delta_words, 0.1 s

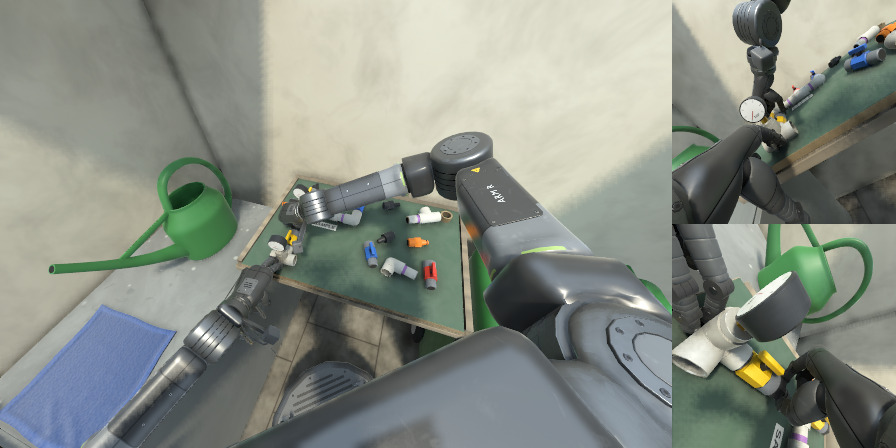R -120 558 466, 14 92 37, -94 0 35, 0, tips 13 38 123, 21 60 125, 6 45 63, -10 43 56, -22 42 51. L -172 582 280, 10 90 42, -20 43 -88, 94, tips 15 12 123, 24 -97 126, 6 -96 127, -10 -40 66, -22 -39 60. Base. Head -20 49. Camera 599, 0 76 65, 100 0 0

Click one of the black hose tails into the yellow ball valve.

R left 6 down 3 near 15 tipnear 1 ccw 2 open 1t505522491i500475489r500499500l500500500 L away 7 tipaway 0 open 2t500500500i500477491m501477496r500500500l500500500 B500500500
